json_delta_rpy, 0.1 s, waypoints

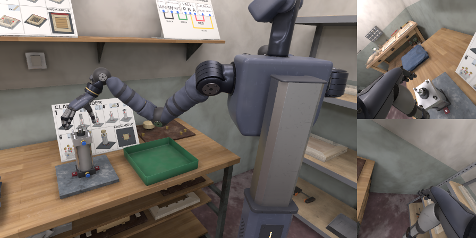R 522 -94 368, 0 0 -100, 100 -7 0, 96, tips 15 -12 123, 21 106 124, 4 106 125, -13 107 122, -28 104 102. L 137 751 267, 1 0 -100, 50 -87 1, 94, tips 14 7 124, 20 -101 126, 4 -103 126, -13 -103 122, -28 -100 105. Camera -750 363 647, 93 -3 -37, -2 -100 4

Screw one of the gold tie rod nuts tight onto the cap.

{"right": {"position": {"x": -0.3, "y": 0.3, "z": 0.2}}, "left": {"position": {"x": -0.6, "y": 0.0, "z": 16.7}, "rotation": {"roll": -0.1, "pitch": 0.0, "yaw": 0.0}, "grip": 1.00, "thumb": {"thumb_x": 0.5, "thumb_y": 2.0, "thumb_z": 0.1}, "index": {"index_x": 0.9, "index_y": -3.9, "index_z": -1.2}, "middle": {"middle_x": 0.0, "middle_y": 1.5, "middle_z": -1.0}, "ring": {"ring_x": 0.0, "ring_y": 1.3, "ring_z": -0.9}, "little": {"little_x": -0.2, "little_y": -2.2, "little_z": -1.2}}}
